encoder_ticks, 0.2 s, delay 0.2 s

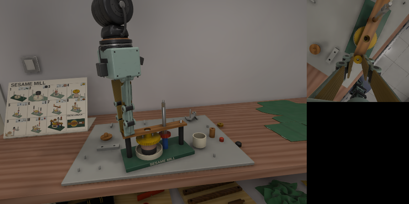R joints 56 28 125 0 27 6, 368 -493 142, 0 0 -100, -88 -48 0, 26. Torso joints 160. Base. Camera -128 -547 372, 95 -7 -30, -10 -99 -6
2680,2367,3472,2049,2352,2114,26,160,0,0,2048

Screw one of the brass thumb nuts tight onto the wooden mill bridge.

2680,2366,3472,2048,2352,2538,22,160,0,0,2048
